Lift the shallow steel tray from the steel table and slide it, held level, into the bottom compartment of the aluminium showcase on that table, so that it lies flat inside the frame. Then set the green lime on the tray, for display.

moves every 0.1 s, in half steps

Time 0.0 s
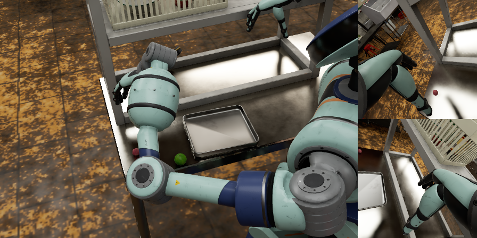C541 R559661536499600499412499548096t515488623i521606624m504606625r487607622e663636532 L459684483500600500588500452096t515512623i521394624m504394625r487393622e477669395

R506500499 L502498498
R506504499e472524525 L502502498
R506516499e472536525 L504514499e503518506
R506532499e474548523 L504530499e503534506
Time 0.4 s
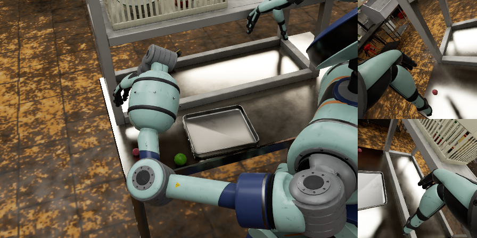C541 R559663536499600499412500548096t515488623i521606624m504606625r487607622e663638532 L459685483500600500588499452096t515512623i521394624m504394625r487393622e477670395

R504544501e475554521 L502544500e503546506
R504554501e479558518 L502554498e503552504
R506550499e477560520 L502550498e503550504
R506540499e476558523 L504538497e503544506
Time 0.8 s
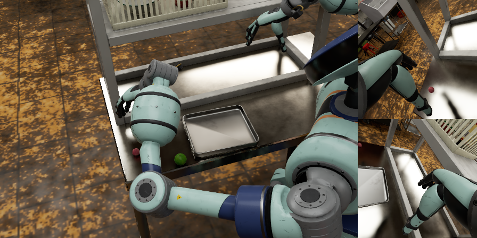C541 R559675536499600499412500548096t515488623i521606624m504606625r487607622e663646532 L459697483500600499588499452096t515512623i521394624m504394625r487393622e477680395

R506538499e474556523 L504534499e503542506
R504542499e476558523 L504540499e503544506
R504542501e476560523 L502542500e503546506
R504538501e474560523 L502536498e501542506
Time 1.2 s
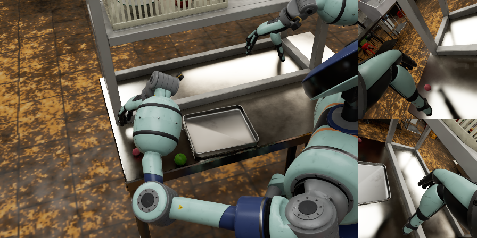C541 R559684536499600499412500548096t515488623i521606624m504606625r487607622e663655532 L459706483500600499588499452096t515512623i521394624m504394625r487393622e477689395

R506528499e470562528 L502526498e501534508
hold
hold
hold
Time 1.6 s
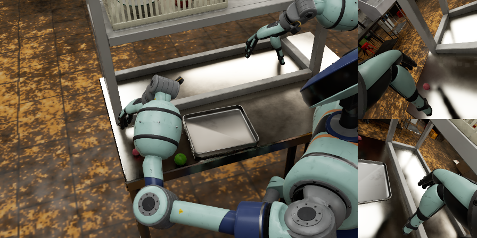C541 R559686536499600499412500548096t515488623i521606624m504606625r487607622e662661533 L459708483500600499588500452096t515512623i521394624m504394625r487393622e477693395

hold
hold
R496506499t500502501i500499501m500498500r500498500
R485512495502504500500t500505501i500495501m500495500r500495500
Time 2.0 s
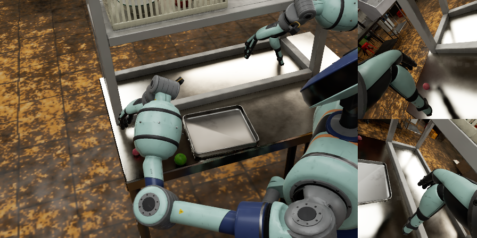C541 R558686536499600499412500548096t515488623i521605624m504606625r487606622e661662534 L459709483500600499588499452096t515512623i521394624m504394625r487393622e477693395

R470518491502508502500t500508501i500492501m500492500r500492500
R455524490503510504500t500510501i500490501m500490500r500490500
R436532485503512504500t500510500i500490500m500489500r500489500e332644581
R425538481503514504500t500511500i500490500m500489500r500489500e318638561
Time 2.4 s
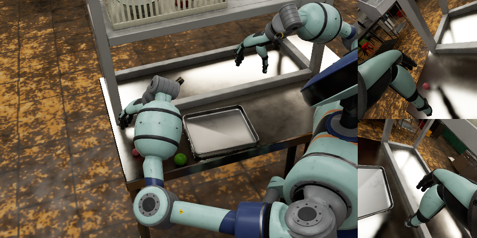C541 R545692533497600500417497556077t515501625i521592626m504593625r488593622e642679546 L459709483500600499588500452096t515512623i521394624m504394625r487393622e477693395

R417538476505516503500t500511500i500489500m500489500r500489500e331598534
R410540472507518503500t500511500i500489500m500489500r500489500e355552518
R415540467507518503500t500511500i500489500m500489500r500489500e375518506
R426542460507520503500t500511500i500489500m500488500r500489500e397502502
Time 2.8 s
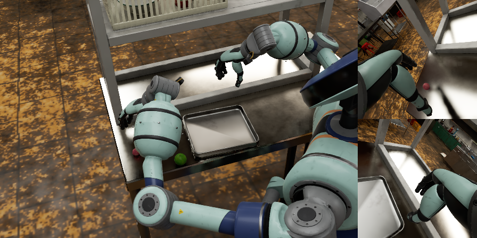C541 R527701527496600504426494567050t515514624i521579626m504580625r488579622e613690551 L459709483500600500588500452096t515512623i521394624m504394625r487393622e477694395

R446542449507522505500t500510500i500489500m500488500r500489500e404498495
R464536435507524505500t500509500i500495500m500495500r500495500e405492491
R483532430505522505500t500503500i500495500m500495500r500495500e412488485
R496526430505520505500t500503500e425468487
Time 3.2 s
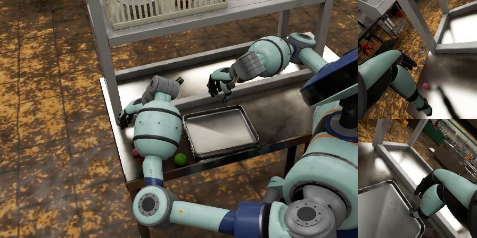C541 R519708516494599509437489577033t515523625i521571626m504571625r488572622e594687550 L459709483500600499588499452096t515512623i521394624m504394625r487393622e477693395

R504524432505518503500t500502499i500496499e433434488
R508522432503520504500t500501500i500499500e429408476
R511524425503522504500t500501500e416400462
R512526421505522503500e403404444
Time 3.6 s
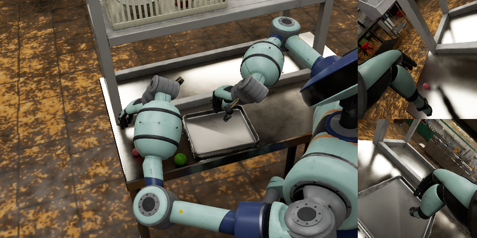C541 R520714501493599514449485585030t515524624i521568625m504569625r488569622e578669545 L459709483500600499588499452096t515512623i521394624m504394625r487393622e477693395

R511532417505524503500e391416422
R510534419505524503500e395438415
R510532431503522504500e413466420
R509528448503516504500e436484438
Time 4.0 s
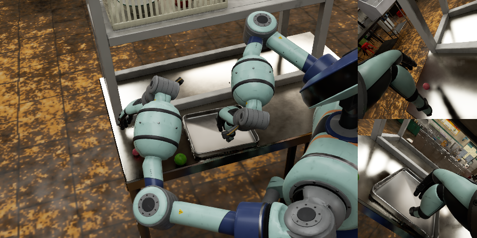C541 R522721485493598519464480591029t515525624i521569626m504569625r488569622e555654527 L459709483500600499588499452096t515512623i521394624m504394625r487393622e477694395

R507520468500510502500e464492458
R503514483e487494482
hold
hold
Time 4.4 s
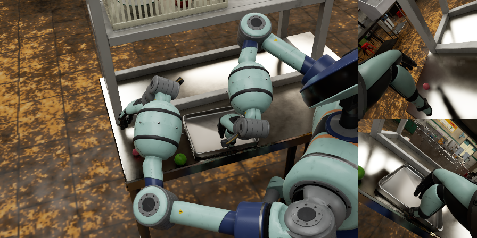C541 R523725481493598520469479593029t515525624i521569626m504569625r488569622e549652520 L459709483500600499588499452096t515512623i521394624m504394625r487393622e477694395

hold
hold
R504500497
R505498495
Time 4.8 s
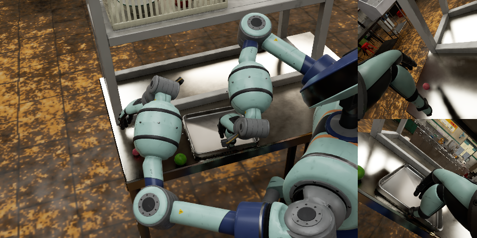C541 R523725481493598519469479593029t515525624i521569626m504569625r488569622e550652520 L459709483500600499588499452096t515512623i521394624m504394625r487393622e477694395

hold
hold
hold
R502502498
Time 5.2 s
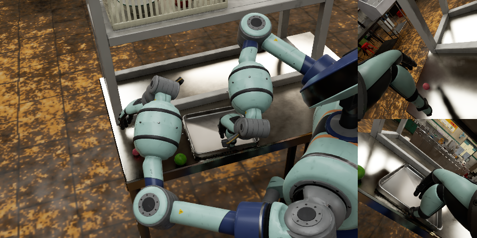C541 R523725480493598519469479593029t515525624i521569626m504569625r488569622e549652520 L459709483500600499588499452096t515512623i521394624m504394625r487393622e477694395

R501506496e499496496
R503508493e496492489
R503506491502500500500e494490489
R503506491e494492489
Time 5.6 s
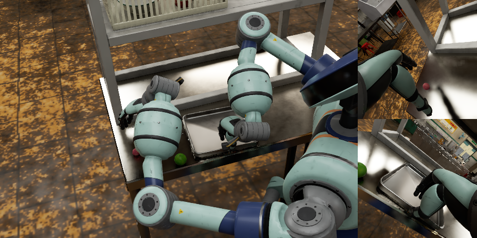C541 R523726480493598520468478592029t515525624i521569626m504569625r488569622e548650517 L459709483500600499588499452096t515512623i521394624m504394625r487393622e477693395

R503508491e496492491
R501508494e499492492
R502508498e499492494
R502510498e498500498
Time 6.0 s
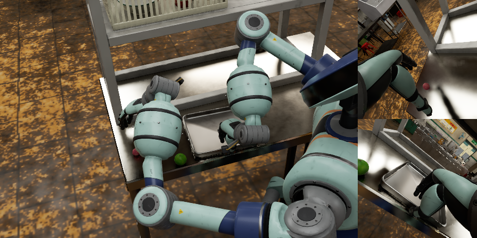C541 R523729479493598521469478592029t515525624i521569626m504569625r488569622e547647514 L459708483500600499588499452096t515512623i521394624m504394625r487393622e477694395

R504510497e498506502
R504510497t500503500i500496500m500496500r500496500
R502510500t500504499i500497499m500499499
R502510500t501514497i500492498m500496499r500493500
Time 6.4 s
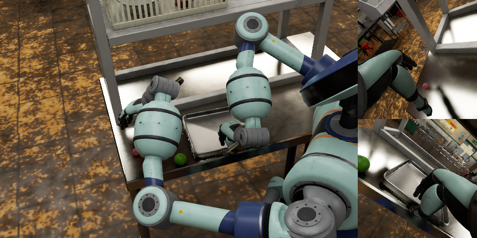C541 R523731479493598520468479592024t515528624i521565625m504567625r488566622e546648513 L459709483500600499588499452096t515512623i521394624m504394625r487393622e477694395

R502510498t500502500i500497500m500498500r500498500
R502510498t500501501i500497501m500496501r500496500
R502510498t499498502i500498501m500496501
R504510497t500501500i500498500m500499500
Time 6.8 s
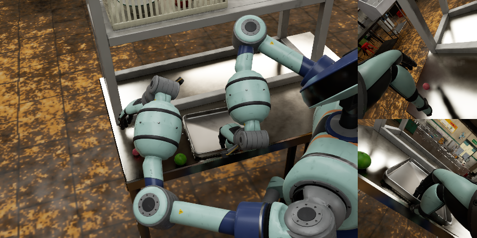C541 R523733479493598520469479592016t515531624i521561626m504562626r488562622e545650513 L459709483500600499588499452096t515512623i521394624m504394625r487393622e477694395

R504510499t501509498i500495499m500497499
R502498500t501509498i500495499r500495500
Rt501509497i500495498
Rt501510497m500498499
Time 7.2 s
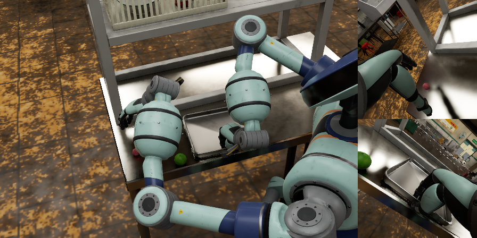C541 R523733479493598520469479593006t516537623i521557625m504560625r488558622e545650513 L459709483500600499588499452096t515512623i521394624m504394625r487393622e477694395

Rt500507498i500497499m500497499r500503500
Rt500506498i500496499r500498500
Rt500506498i499494498
R504498497504500501500t499492502i500504501m500500501r500496500
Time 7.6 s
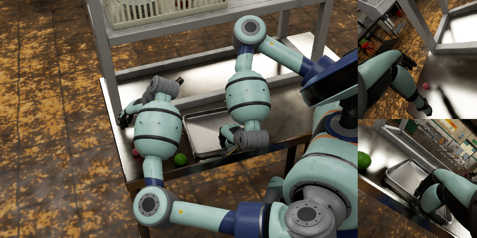C541 R523733479493598520469479592002t516540622i521556624m504558624r487556622e545650513 L459709483500600499588499452096t515512623i521394624m504394625r487393622e477694395

R503500495515500505500m500498501r500494500
R505502493521500506500m500498501
R505504493521500506500m500496501
R503506495517500505500m500496500r500500499
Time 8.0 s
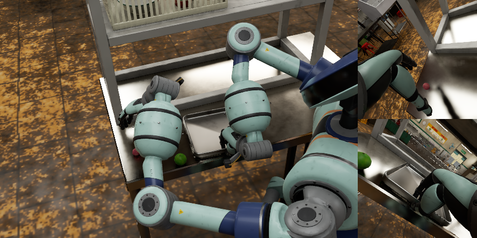C541 R523733479489594533470466589007t515537623i521560625m504556625r487552622e539651505 L459709483500600500588499452096t515512623i521394624m504394625r487393622e477694395

R504506497511500504500m500495500e487500474
R502506500t500501500i500497499m500499499
R502506502502502500500t502515495i499489496m500496497r501498499
R502504502502502500500t504527488i499483493m501493495r501496498
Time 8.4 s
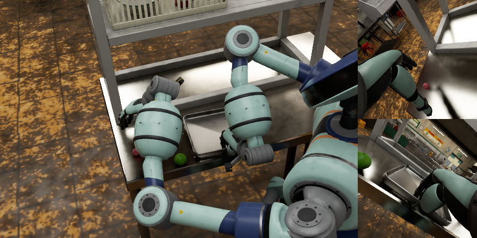C541 R523734479488592538471460587000t516540622i521556624m504553625r488553622e537651501 L459709483500600499588499452096t515512623i521394624m504394625r487393622e477694395

R500498500506500501500t504530485i499483493m501490495r501495498
R498486498509500503500m501489495r501494497
R496474499513500504500i499483493
R496464501513500504500i499482492m500488494e505468481
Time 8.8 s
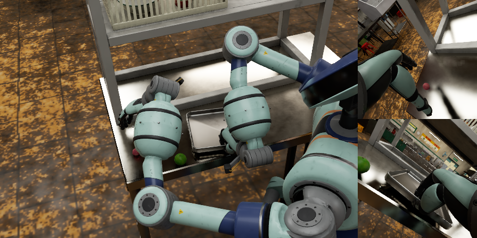C541 R522730479486589544471454584000t517542622i520557625m505553625r488551621e537650499 L459709483500600499588499452096t515512623i521394624m504394625r487393622e477694395

R498456498513500506500i499481491r500496498e508456476
R502454498511502504500r500497499e511458482
R502458498507502503500e517460491
R500466498e517464495
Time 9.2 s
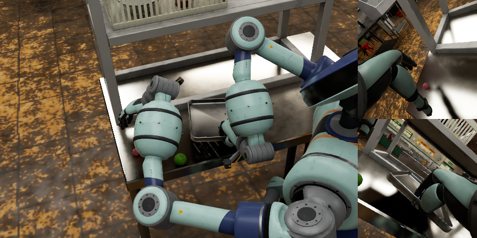C541 R521722480484586549473449581000t517542622i520557625m504552625r488550621e539640493 L459709483500600499588499452096t515512623i521394624m504394625r487393622e477693395

R502482498e510480500
Rt501527486
hold
hold
